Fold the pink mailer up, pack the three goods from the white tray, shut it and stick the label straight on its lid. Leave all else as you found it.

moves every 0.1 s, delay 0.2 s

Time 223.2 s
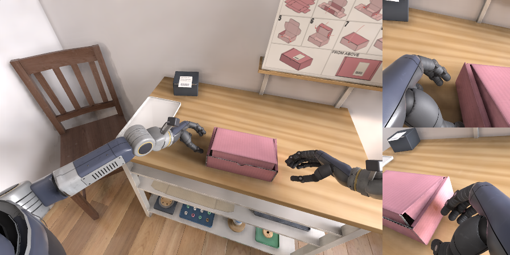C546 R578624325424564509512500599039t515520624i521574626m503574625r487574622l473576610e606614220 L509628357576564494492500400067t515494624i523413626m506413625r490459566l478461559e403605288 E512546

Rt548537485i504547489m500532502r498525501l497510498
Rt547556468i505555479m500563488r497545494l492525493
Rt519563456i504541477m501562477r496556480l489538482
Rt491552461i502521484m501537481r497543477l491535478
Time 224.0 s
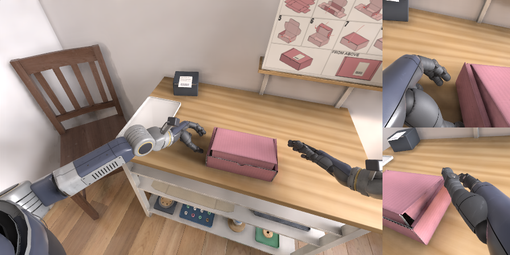C546 R577624325424564509512500599027t561601574i526640601m504647608r483642601l461620588e606614220 L509628357576565494492500400067t515494624i523413626m506413625r490459566l478461559e403605288 E512546

Rt481466512i493421520m501407484r505412503l509440511
Rt467459502i498432506m503425457r507413464l515424483
Rt465459497i501461497m503466458r505447447l513442463
Rt469458495i501484497l510479462
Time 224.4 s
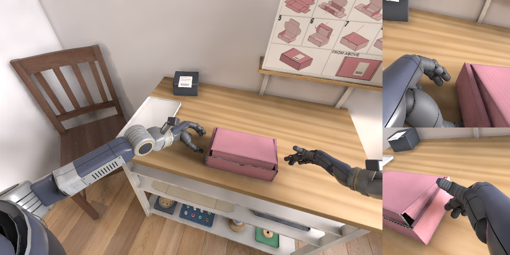C546 R577624325424564509512500599000t557589586i516575629m504562610r486572615l467578603e606614220 L509628357576565494492500400067t515494624i523413626m506413625r490459566l478461559e403605288 E512546

Rt472459493i500491498m500498493
Rt474460491i499492498m500499495r500500496
R498501500t474460491l500500498
R495505501500499500500t475459490i498494498 L501499498
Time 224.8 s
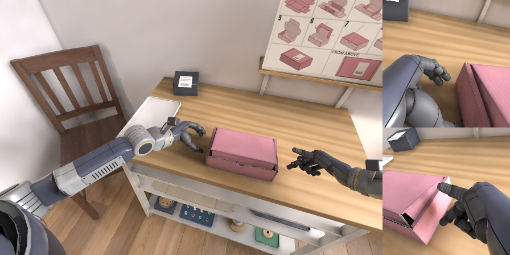C546 R577624325424564509512500599000t552587590i516557627m506544578r490540567l478539561e606614220 L509628357576565494492500400067t515494624i523413626m506413625r490459566l478461559e403605288 E512546

R493507502t486457485 L502499497
R492507502t489466494i498497499 L502500497500499500500
R492507502500499500500t494488500i497502500 L502500497
R492506502t496496499i498501500 L503499497
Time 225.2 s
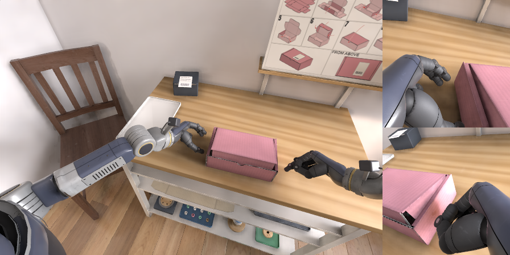C546 R575626326424564508511500599000t529551582i517551625m506543575r490541566l478539560e605615221 L509628356576565494492500400067t515494624i523413626m506413625r490459566l478461559e404605288 E512546

R492505502t497498499i499497499 L504499497
R492502502i499499500 L505499497
R492500501t498500499i499499500 L505499498
R493499501t499500500 L504500498
